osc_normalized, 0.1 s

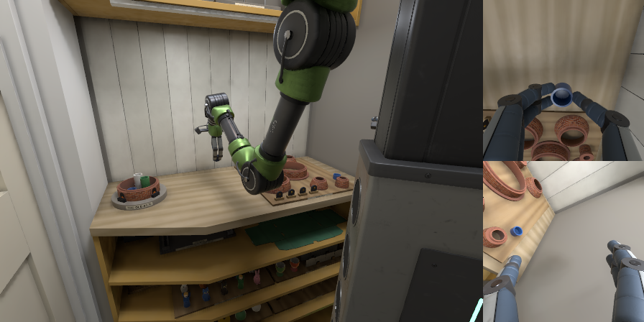R 532 12 1048, 86 38 -35, 42 -12 90, 126, tips 0 -75 146, 12 74 147, -12 74 147. L 396 618 951, 1 0 -100, 78 62 0, 25, tips 0 21 145, 12 -21 146, -12 -22 147. Base. Camera -436 171 1239, 88 35 -32, 37 -93 0

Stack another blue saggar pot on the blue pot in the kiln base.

[0.000, 0.000, 0.000, 0.000, 0.000, 0.000, -1.00, 0.000, 0.000, 0.000, 0.000, 0.000, 0.000, 0.000, 0.000, 0.000, -0.115, 0.099, 0.013, 0.002, 0.001, 0.071, 0.84, 0.000, 0.000, 0.000, 0.000, 0.000, 0.000, 0.000, 0.000, 0.000, 0.000, 0.000, 0.000]
